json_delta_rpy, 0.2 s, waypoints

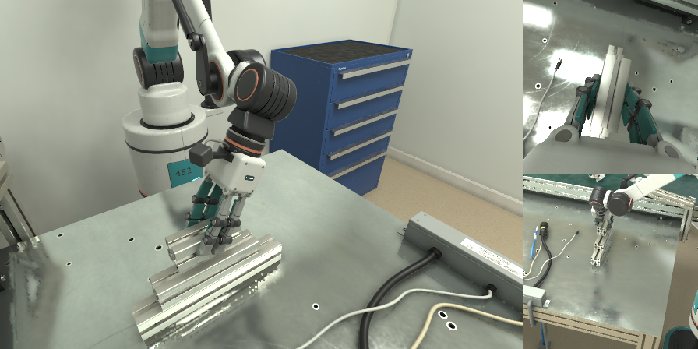R 658 -168 149, -1 -49 -87, -100 0 0, 45. Camera 1011 -310 505, -68 50 -54, 59 81 0

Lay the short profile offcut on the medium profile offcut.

{"arm": {"position": {"x": -0.3, "y": 0.7, "z": -1.7}, "rotation": {"roll": 0.1, "pitch": -0.1, "yaw": 0.0}, "grip": 0.25}}
